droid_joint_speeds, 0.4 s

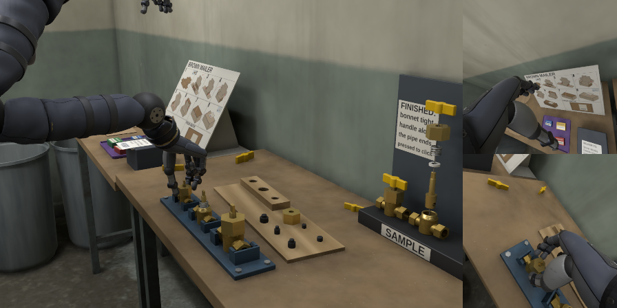R joints -52 11 33 128 39 -48 -12, 225 -401 52, 0 -1 -100, 99 -15 0, 34, tips 15 22 124, 24 71 126, 6 71 126, -10 40 65, -21 38 58. L joints 93 0 -73 79 53 -98 71, 581 -91 427, 0 0 -100, -100 0 0, 96, tips 15 12 123, 21 -106 124, 4 -106 125, -13 -107 122, -28 -104 102. Torso joints 853. Base. Camera -624 -1000 448, 83 47 -30, 48 -88 -3

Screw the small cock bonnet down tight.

[-0.04, 0.62, 0.06, -0.36, 1.35, -0.26, -1.71, 0.65, 0.000, 0.000, 0.000, 0.000, 0.000, 0.000, 0.000, 0.000, 0.000, 0.000, 0.000, 0.000, 0.000, 0.000, 0.000, -0.01, 0.03, 0.00, 0.03, 0.00, 0.00, 0.00, 0.00, 0.000, 0.000, 0.000, 0.000, 0.000, 0.000, 0.000, 0.000, 0.000, 0.000, 0.000, 0.000, 0.000, 0.000, 0.000, 0.001, 0.000, 0.000, 0.000]
